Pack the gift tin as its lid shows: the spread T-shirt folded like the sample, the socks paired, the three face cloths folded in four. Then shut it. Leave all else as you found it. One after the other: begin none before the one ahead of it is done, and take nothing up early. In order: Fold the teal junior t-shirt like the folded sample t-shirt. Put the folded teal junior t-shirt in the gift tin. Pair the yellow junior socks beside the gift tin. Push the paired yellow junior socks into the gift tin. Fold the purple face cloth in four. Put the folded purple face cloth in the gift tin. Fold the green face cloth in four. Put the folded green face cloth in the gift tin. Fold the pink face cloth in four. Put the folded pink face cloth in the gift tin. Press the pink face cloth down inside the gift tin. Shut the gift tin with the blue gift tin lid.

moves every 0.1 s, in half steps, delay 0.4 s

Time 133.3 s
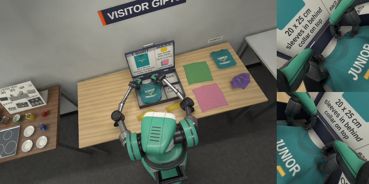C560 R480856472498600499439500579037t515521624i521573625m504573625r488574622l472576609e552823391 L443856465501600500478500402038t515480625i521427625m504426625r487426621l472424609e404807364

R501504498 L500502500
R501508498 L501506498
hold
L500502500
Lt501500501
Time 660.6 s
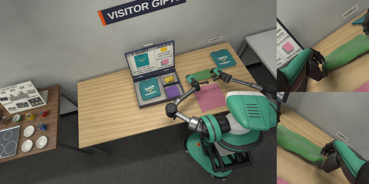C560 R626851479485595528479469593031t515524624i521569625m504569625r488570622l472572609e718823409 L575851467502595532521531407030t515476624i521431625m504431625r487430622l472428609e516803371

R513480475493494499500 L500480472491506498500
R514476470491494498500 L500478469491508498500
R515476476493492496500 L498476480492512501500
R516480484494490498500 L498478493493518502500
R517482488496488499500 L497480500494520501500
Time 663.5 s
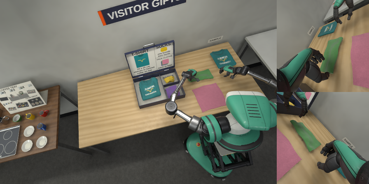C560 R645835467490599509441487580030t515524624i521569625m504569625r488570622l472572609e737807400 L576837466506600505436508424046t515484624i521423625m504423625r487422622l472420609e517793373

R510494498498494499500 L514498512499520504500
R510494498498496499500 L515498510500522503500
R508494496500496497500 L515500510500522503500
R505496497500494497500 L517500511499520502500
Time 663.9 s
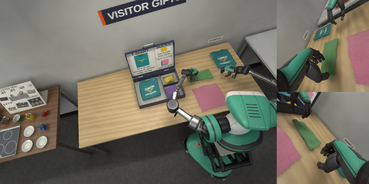C560 R647835467491599508438489578030t515524624i521569625m504569625r488570622l472572609e738806399 L578837468505600503425506434046t515484624i521423625m504423625r487422622l472420609e521794378

R507496498498494499500 L518500513499520502500
R508496499498496499500 L517500514499520504500
R507496498500496497500 L520498514499520504500
R507498498500496497500 L520498514500520503500
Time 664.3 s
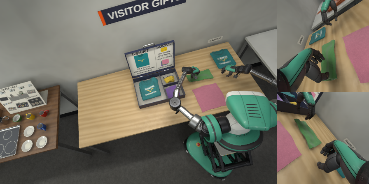C560 R649834466493599507435490575030t515524624i521569625m504569625r488570622l472572609e738806398 L581837471504600502415504447046t515484624i521423625m504423625r487422622l472420609e526795383

R505498497498494499500 L520498514500520503500
R504498498498496499500 L515500513500518503500
R503498500498496499500 L514500512500516503500
R503500500 L512500507499512502500
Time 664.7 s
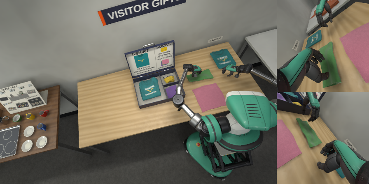C560 R650833466494600506432491573030t515524624i521569625m504569625r488570622l472572609e739805398 L585837474502600501408502461046t515484624i521423625m504423625r487422622l472420609e534795389

L509498505499508502500
R501500498501500498500
hold
hold
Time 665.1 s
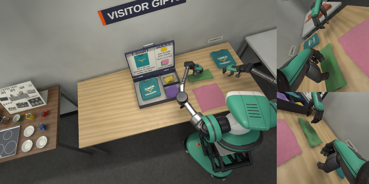C560 R651833466494600505430493571030t515524624i521569625m504569625r488570622l472572609e739805398 L588837476500600500404500472046t515484624i521423625m504423625r487422622l472420609e541795393

R499498502m500501500 L497500500500496500500t500496500i500502500m500503500r500503500l500503500
R496500505 L494500501500492500500t500494500i500504500m500505500r500505500l500505500
R492500506499504502500 L490500499500488500500i500504500m500505500r500505500l500505500
R491502508 L488500498501486498500t500496500i500504500m500505500r500505500l500505500e476494488
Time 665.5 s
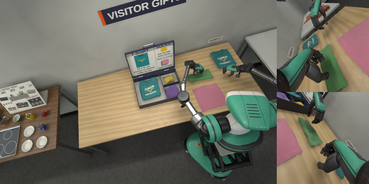C560 R651833466495600505430493571030t515524624i521569625m504569625r488570622l472572609e739805398 L589837476500600500404500473046t515484624i521423625m504423625r487422622l472420609e542795394

R489502509498506499500 L486500498500482497500i500504500m500503500
R488502511498506499500 L486498498498480499500t500494499
R487502513500506500500 L484500500500478500500t500500501i500501500
R488504514499506502500 L486500501501478498500t500496500i500502500m500502500
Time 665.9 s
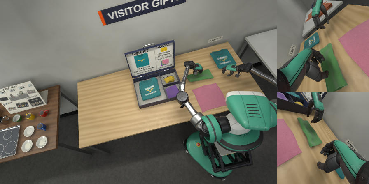C560 R650833467494600505431493572031t515524624i521569625m504570625r488570622l472572609e738805399 L587837477500600500406500466035t515478624i521427625m504429625r487428622l472426609e539795392

R487504513499506502500 L484500500500480497500t501488497i500507499m500504499
R488502511500506500500e490498512 L486502498498480499500t500501500i500501500m500499500
R488502511500506500500 L487502500500480500500
R487504513500506500500 L487502500500480500500i500496501
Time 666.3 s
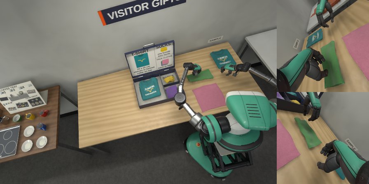C560 R647834470495600504435494575031t515524624i521569625m504570625r488570622l472572609e735807402 L584837477501600500413501452030t515475624i521430625m504431625r487430622l472428609e534794389

R487506513500506500500 L489500501501480498500
R487506513499506502500 L489502501500478497500
R487504513499506502500 L489502501498478499500
R487504513500506500500 L489502501500480500500
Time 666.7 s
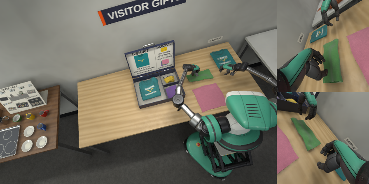C560 R645835472495600503438494578031t515524624i521569625m504570625r488570622l472572609e732807405 L581838477502600500421501439030t515475624i521431625m504430625r487430622l472428609e530794386

R487506513500506500500 L490504499500480500500
R487506513500506500500 L490504499501480498500e488488490
R487506513500506500500 L492502501501480498500
R487506513499506502500 L493502502498480499500
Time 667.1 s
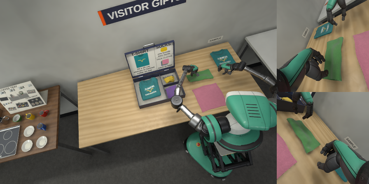C560 R642836475495600503442495581031t515524624i521569625m504570625r488570622l472572609e729808408 L579838477503600500431502428031t515476624i521430626m504430625r487430622l472428609e527794384

R486506514499506502500 L494504501498478499500
R486504514500508500500 L493502502498478499500
R486506514498508499500 L493502502500480500500
R486506514499508502500 L493504502500480497500
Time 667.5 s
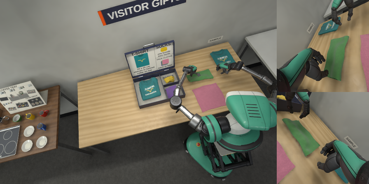C560 R639838478494600502445495584031t515524624i521569625m504570625r488570622l472572609e725809410 L577839477503600500443502418031t515476624i521430626m504430625r487430622l472428609e525792382

R486506514499508502500 L496504502500480497500
R484506513499508502500 L496506502498480499500
R484506516499508502500 L496506502498480499500
R484508516499508502500 L496506502498480499500
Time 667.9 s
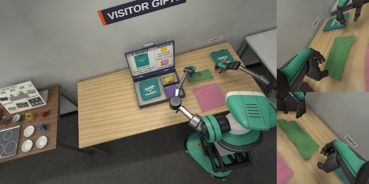C560 R636839481494600501450496586031t515524624i521569625m504570625r488570622l472572609e721810412 L575840478504600501456503410031t515476624i521430626m504430625r487430622l472428609e524791381

R484508516499508502500 L495506503500478500500
R483508514499508502500 L495506503501478498500
R483508514497508500500 L496508502500480497500
R483508514498508499500 L496508502498480499500
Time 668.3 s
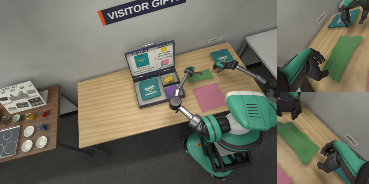C560 R633841484493600501455497589031t515524624i521569625m504570625r488570622l472572609e717811415 L574841478506600500470502405031t515476624i521430626m504430625r487430622l472428609e524790381

R484510516500508500500 L496510502498480499500e505492504
R486510514499508502500 L497508503498480499500
R487512513499508502500 L497510503498480499500
R485512511499508502500 L496512502498480499500
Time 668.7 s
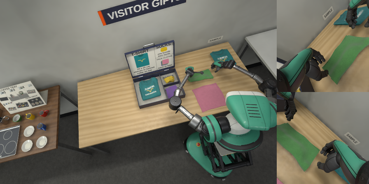C560 R629843487493600499461498592031t515524624i521569625m504570625r488570622l472572609e712812417 L573843479507600501486502401031t515476624i521430626m504430625r487430622l472428609e524790381

R485514511499508502500 L496514502500478497500
R487514513499508502500 L496514502500478497500
R488518511500508500500 L496518502500480500500
R488522511500508500500 L497520503499480502500
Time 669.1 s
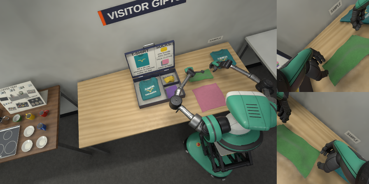C560 R626845490492600498466499594031t515524624i521569625m504570625r488570622l472572609e707813419 L573845480508600501500501400031t515476624i521430626m504430625r487430622l472428609e525789382

R489524507500506500500 L499522502498482499500
R492522506500506500500 L499522502498486499500
R495518503 L497518500500490500500
R496512502500502500500 L500514500500492500500
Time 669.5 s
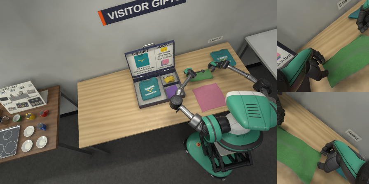C560 R623849493492600498472500596031t515524624i521569625m504570625r488570622l472572609e703814419 L572849480508600502516501401031t515476624i521430626m504430625r487430622l472428609e526790383

R499506502
R500502500
hold
hold
